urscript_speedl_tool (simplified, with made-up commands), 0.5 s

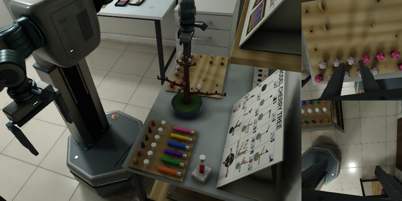R -372 581 465, 0 100 0, -56 0 -83, 128. L 107 789 1081, 0 100 0, -32 0 -95, 38. Camera 868, -8 71 70, 99 11 0

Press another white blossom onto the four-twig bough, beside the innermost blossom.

right: speedl(in_tool([0.000, 0.000, 0.000, 0.00, 0.00, 0.00]), a=5)
right: rq_move(0)
left: speedl(in_tool([0.002, -0.002, 0.081, 0.01, 0.02, 0.00]), a=5)
left: rq_move(180)
